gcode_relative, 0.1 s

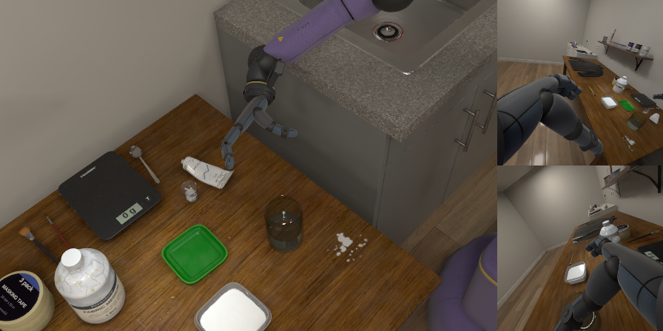R 550 -509 226, 23 87 -43, 97 -26 0, 83, tips 17 -31 90, 26 113 92, 7 113 92. L 476 62 378, 2 -78 -63, -100 -2 0, 83, tips 17 11 104, 26 -92 107, 7 -92 107. Camera 993 39 1078, -37 -50 -78, -73 68 -9

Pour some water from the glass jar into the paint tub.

T1 G91 G1 X0.2 Y0.3 Z-8.6
T2 G91 G1 X-0.2 Y0.1 Z-9.0
